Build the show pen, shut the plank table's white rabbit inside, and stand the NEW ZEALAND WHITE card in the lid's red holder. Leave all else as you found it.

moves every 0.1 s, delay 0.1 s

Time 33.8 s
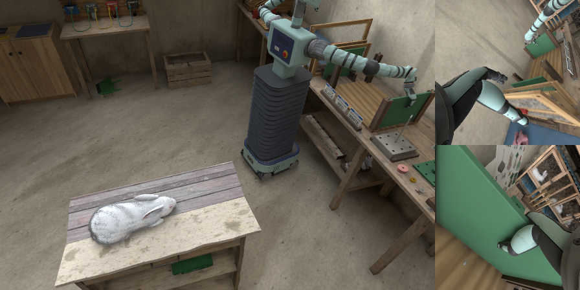C544 R805766608497600506523506403007t513527604i518546605m504547605e728704618 L685691808528594481422534553080t513510603i518411604m503411605e600703843

hold
R499500500
R499501500t502521492i499484492m500494497
R499500500t501508498i500494498m500498499
R499499500t500499500i501500500m500501500
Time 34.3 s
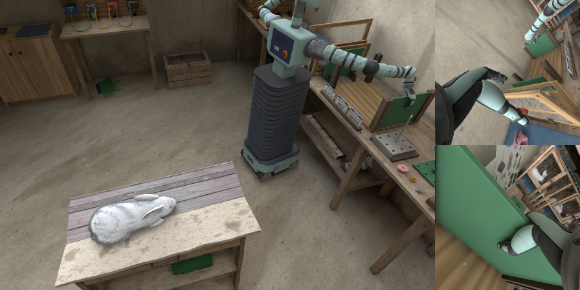C544 R805766608497600506523506403007t513527604i516546605m504547605e728705618 L684691808528594481422534553080t513510603i518411604m503411605e600703843

Rt500499500i501501500
R499498500t500499500i500502500m500502500
R499497500t500499500i500502500m500503500
R499494500t500495500i500507500m500507500
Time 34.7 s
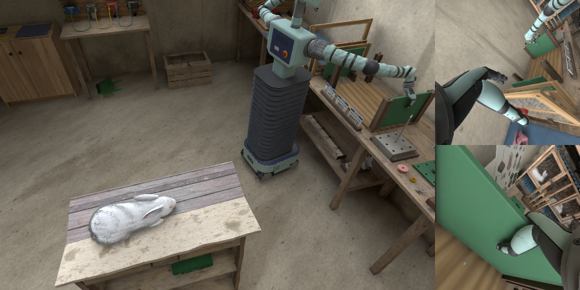C544 R805765608497600506523506403012t513525604i518548606m504549605e728704618 L684691808528594481422534553080t513510603i518411604m503411605e600703843

R499479500t500494500i500508500m500507500
R498462500
R498451500t500500501
R498446500t500502500
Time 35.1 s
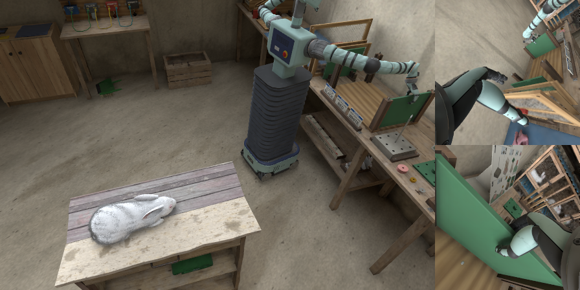C544 R805754608497600506523506403024t513519604i518556606m504556605e727700617 L685691808528594481422534553080t513510603i518411604m503411605e600703843

R497445503500499500500
R497448507500496499500t500502500
R494462516499490498500e492479493
R490477525498485497500e488484488
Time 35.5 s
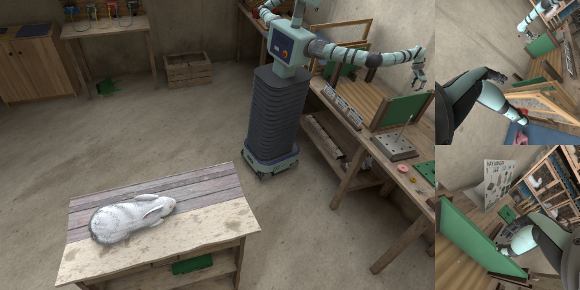C544 R805732611499600505528506404023t513522604i518557606m504556605e725691615 L684691808528594481422534553080t513510603i518411604m503411605e600703843

R488489529498483496500
R489496530498482495500
R489500531498482495500
R489500531498482496500
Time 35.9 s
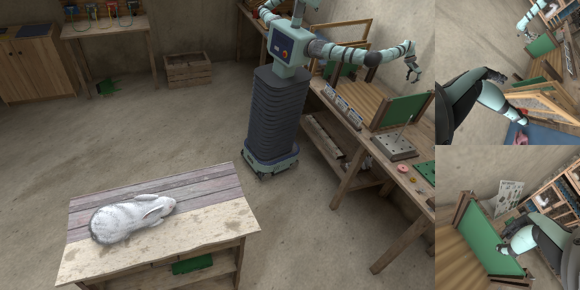C544 R800728623504600501552499415022t513522605i518557606m504556605e719686609 L684691808528594481422534553080t513510603i518411604m503411605e600703843

R489499530498482496500
R489499530498482496500
R489500530498483496500
R489499530498483495500
